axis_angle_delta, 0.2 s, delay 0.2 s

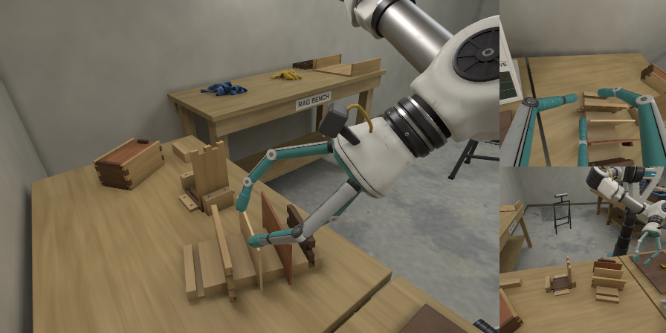R 645 -267 1009, 61 -43 -67, -60 -80 -4, 50, tips 0 -18 200, 33 19 199, -33 19 200. Base. Camera 773 -11 1266, -37 -79 -49, -89 46 -6

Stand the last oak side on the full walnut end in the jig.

position: 1.1 -2.1 -1.5; rotation: 0.10 0.07 -0.99 20.2; gripper: 4.9; thumb: 0.0 -0.1 0.0; middle: 0.0 -0.1 0.0
base: 0.0 0.0 0.0
